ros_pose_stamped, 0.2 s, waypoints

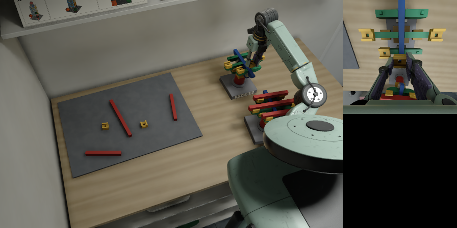R 748 -242 239, 0 1 -100, 1 -100 -1, 29. Base. Camera -94 456 1250, 55 -20 -81, -32 -95 1
pose: {position: {x: 0.7484, y: -0.2424, z: 0.2395}, orientation: {x: -1.000, y: -0.003, z: 0.001, w: 0.006}}
gripper: {position: 0.0290}
base: {forward: 0.0000, left: 0.0000, turn_left: 0.000}

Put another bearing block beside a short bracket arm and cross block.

pose: {position: {x: 0.7555, y: -0.2815, z: 0.2345}, orientation: {x: -1.000, y: -0.003, z: 0.000, w: 0.002}}
gripper: {position: 0.0000}
